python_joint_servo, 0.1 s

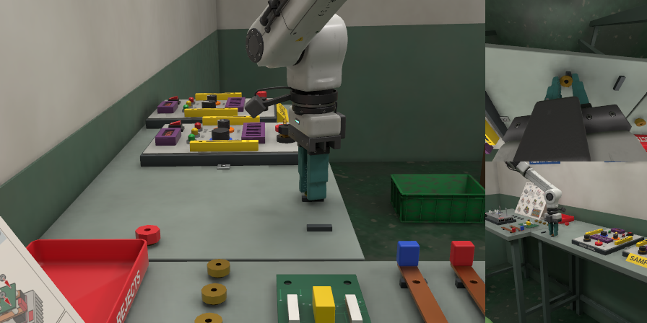R joints -62 76 136 108 -57 -54 105, 606 57 21, 0 0 -100, -20 98 0, 25. Torso joints 569. Base. Camera 734 823 310, -3 -95 -30, -100 3 -3
arm.servo_j([-1.074, 1.331, 2.369, 1.884, -0.997, -0.942, 1.837])
arm.gripper.move(0.025)
torso.move(0.569)
base.move(0.000, 0.000, 0.000)

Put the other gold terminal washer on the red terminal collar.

arm.servo_j([-1.047, 1.315, 2.298, 1.962, -0.988, -1.050, 1.673])
arm.gripper.move(0.020)
